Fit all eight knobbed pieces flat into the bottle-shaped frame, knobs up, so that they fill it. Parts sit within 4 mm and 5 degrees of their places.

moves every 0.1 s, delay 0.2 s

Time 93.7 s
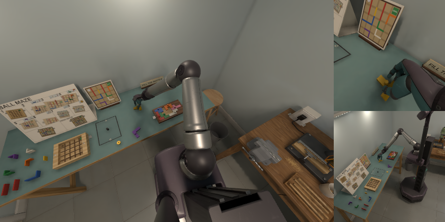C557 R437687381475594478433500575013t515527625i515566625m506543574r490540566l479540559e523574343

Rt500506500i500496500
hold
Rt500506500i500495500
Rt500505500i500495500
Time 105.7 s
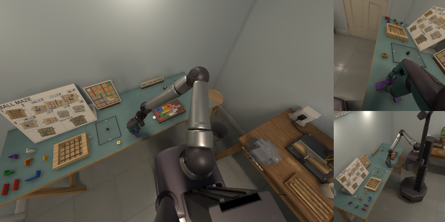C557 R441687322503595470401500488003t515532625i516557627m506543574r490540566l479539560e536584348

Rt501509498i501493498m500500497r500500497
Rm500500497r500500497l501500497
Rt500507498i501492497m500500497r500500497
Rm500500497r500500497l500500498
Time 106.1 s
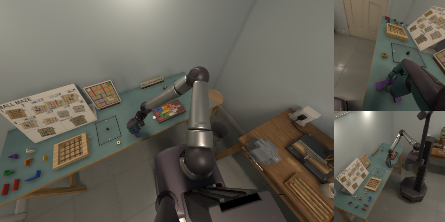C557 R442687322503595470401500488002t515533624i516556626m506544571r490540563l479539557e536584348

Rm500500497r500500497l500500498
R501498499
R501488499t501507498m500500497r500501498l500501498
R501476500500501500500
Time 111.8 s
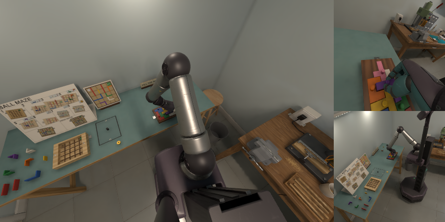C557 R507683373507596527598499479003t515533624i516556626m506545564r490542557l478541552e508559331

hold
Rt502509498
hold
hold
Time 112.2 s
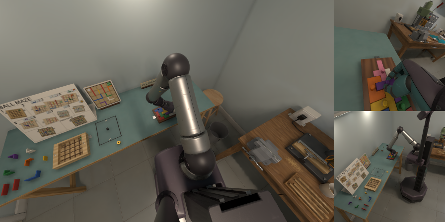C557 R507684373507596527598498479003t515532624i516556626m506545564r490542557l478541552e508560332

R501500500500500501500
R502501500500500502500
hold
R502501499
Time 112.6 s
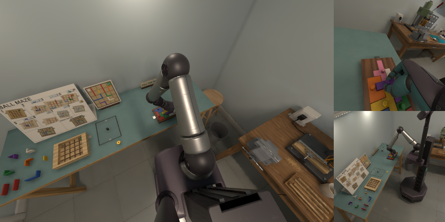C557 R507684373507596527598499479003t515533624i516556626m506545564r490542557l478541552e508560332

R502502499
Rt501506498i501495498
R502502500t500502500i500498500
Rt500499500i500501500
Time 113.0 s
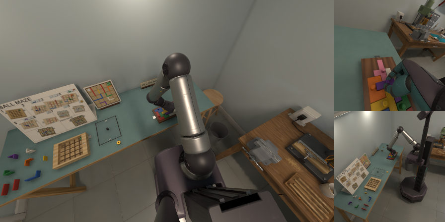C557 R507685373505596527598500479003t515533624i516556626m506545564r490542557l478541552e508560332

Rt500497500i500503500
R501500499t500495500i499505500
Rt500495500i499508500m500500502r500500503l500500502
Rt500499500i499506500m500499506r500500504l500499503
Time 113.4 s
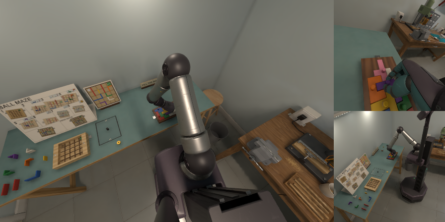C557 R507686374506596527598500479005t515531625i516557626m506545564r490542557l478541552e508561332

Rt500502500m500500505r500499504
Ri500500499m500501504r500500503l501497504
Rm500500502r500500502l501498503
Rm500500502r500500502l501499503
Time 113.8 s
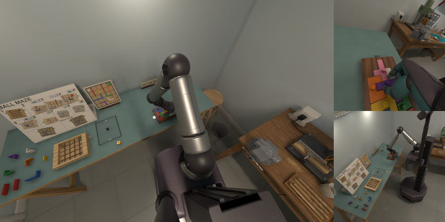C557 R507686373506596527598500479012t515528625i515565626m506544569r490542561l478540555e508561332

Rm500500502r500500502
hold
Rm500500501r500499501l500501501
R501497499t500498500i500503501m500499501r500499501
R501488499
R501475498t500498500i500502500m500499501r500499501
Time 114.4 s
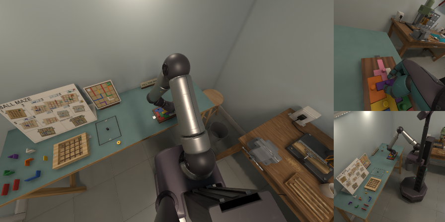C557 R507686373506596527598500479010t515529625i515564625m507545573r490542565l479539559e508561332

R500460493
R499452486
R498452478
R497459473
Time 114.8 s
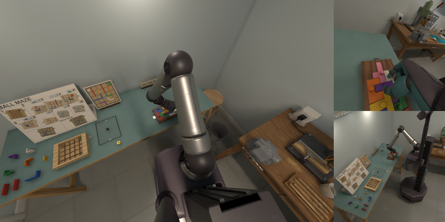C557 R507679373506596527598500479013t515527625i515566625m507544574r490540566l478539559e510556329

R497469473
R498478477
R499487484
hold
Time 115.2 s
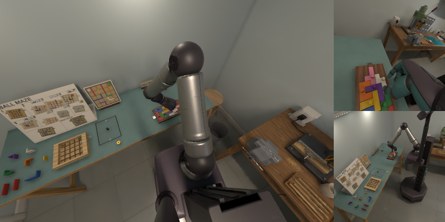C557 R506665366505596527598500479013t515527625i515567625m507543574r490540566l479539559e514544318

hold
hold
hold
hold
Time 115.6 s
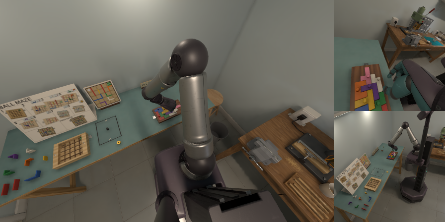C557 R506660361506596527598500479013t515527625i515567625m507543574r490540566l479539559e515542315

hold
hold
hold
hold
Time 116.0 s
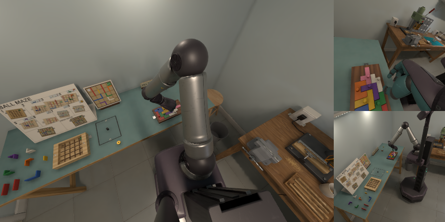C557 R506661361506596527598500479013t515527625i515567625m507543574r490540566l479539559e515542315

hold
hold
hold
hold
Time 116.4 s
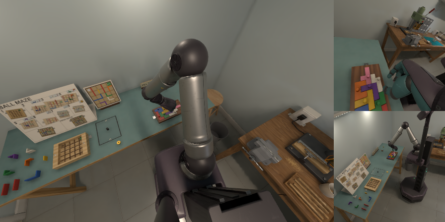C557 R506661361506596527598500479013t515527625i515567625m507543574r490540566l479539559e515542315

done
